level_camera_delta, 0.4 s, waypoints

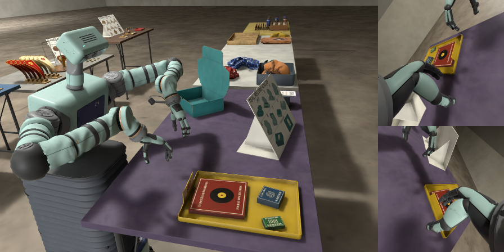R -144 546 897, 0 100 0, 96 0 27, 56, tips 12 5 104, 18 74 106, 3 74 105. L -70 546 1104, 1 100 0, -58 1 82, 57, tips 13 -4 104, 17 -74 105, 4 -74 105. Base. Camera 698, -3 43 90, 100 6 0

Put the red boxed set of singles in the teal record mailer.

R582550420505539500501t500500500i499499500m500499500 L570550423495447503501t500500500i500500500m500501500 B500500500
